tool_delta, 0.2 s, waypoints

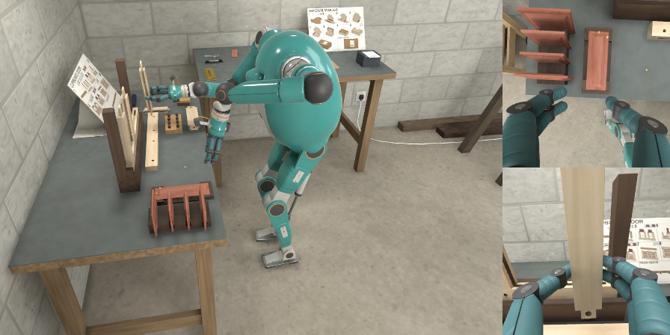R -453 742 1633, -98 5 -19, -19 -2 98, 33, tips 0 -25 144, 12 25 146, -12 25 146. L -141 749 1159, -29 96 -7, -19 1 98, 56, tips 0 37 146, 12 -36 147, -12 -36 146. Base. Camera 1703, 1 57 82, 100 -1 0

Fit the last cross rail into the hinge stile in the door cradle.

R514449513500505499485t500526490i500478493m500477492 L500500500500500500499t500500500i500499500m500499500 B500500500
